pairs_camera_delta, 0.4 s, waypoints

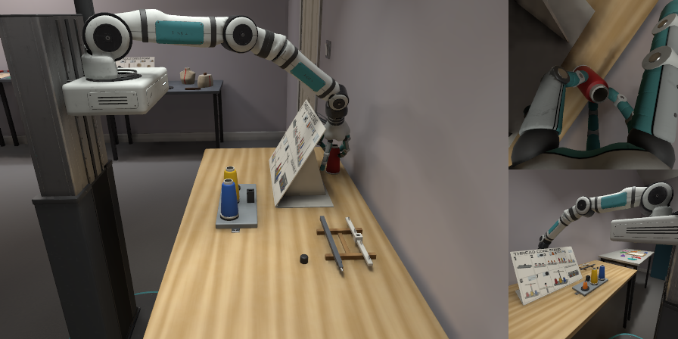R 311 -73 1452, 11 69 72, 97 8 -23, 40, tips 0 -27 147, 111 -36 131, 17 23 147, -17 23 147, -110 -35 132. Base. Camera 589, -2 -92 -39

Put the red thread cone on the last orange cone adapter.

position x=+0 y=-2 z=+0 rotation rx=+0.2 ry=+0.5 rz=+0.3 grip=-17 thumb thumb_x=+0 thumb_y=+10 thumb_z=-4 index index_x=-7 index_y=+2 index_z=+6 middle middle_x=-5 middle_y=-7 middle_z=-3 ring ring_x=+5 ring_y=-7 ring_z=-3 little little_x=+7 little_y=+2 little_z=+5 | base forward=+0 left=+0 turn_left=+0.0
